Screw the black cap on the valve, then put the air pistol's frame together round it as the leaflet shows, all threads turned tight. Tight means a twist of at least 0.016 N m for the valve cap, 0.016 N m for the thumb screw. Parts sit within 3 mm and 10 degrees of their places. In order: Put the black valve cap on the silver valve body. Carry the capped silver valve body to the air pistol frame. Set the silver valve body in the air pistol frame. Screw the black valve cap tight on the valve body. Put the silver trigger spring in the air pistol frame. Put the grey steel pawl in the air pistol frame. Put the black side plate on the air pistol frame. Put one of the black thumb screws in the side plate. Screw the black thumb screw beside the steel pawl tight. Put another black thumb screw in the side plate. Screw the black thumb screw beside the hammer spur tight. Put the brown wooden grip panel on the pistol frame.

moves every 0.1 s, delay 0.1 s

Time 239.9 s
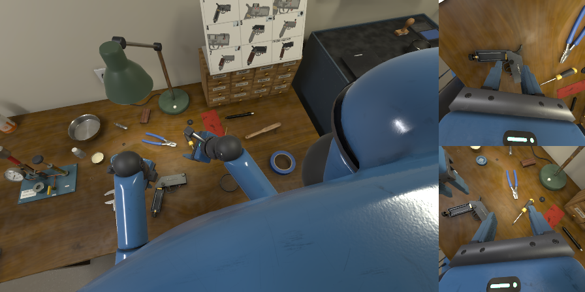C563 R473666335443571540531474591068e557648253 L435687309495599514511487598042e447651224 E471563

L491493497507460496500
L492494497507460495500
L492495497508461494500
L491494497508461493500
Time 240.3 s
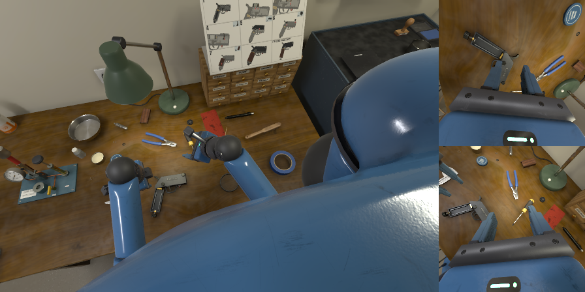C563 R473666335442571540531474591068e557648253 L431684308492597521452477584042e447651220 E471563

L491494496508461492500
L492495496509461492500
L492495497509461492500
L492496497509461490500
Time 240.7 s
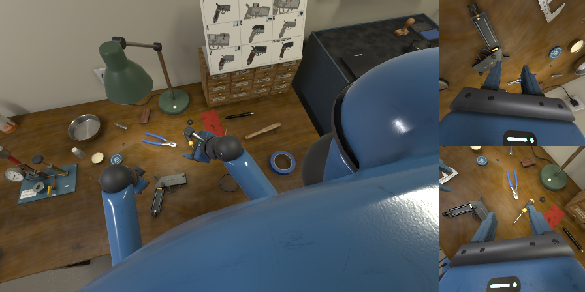C563 R473666335442571540531474591068e557648253 L427682306489595528410478539042e448651215 E471563

L492495497510462489500
L492496497510463489500
L492495497510462489500
L492495497510462488500
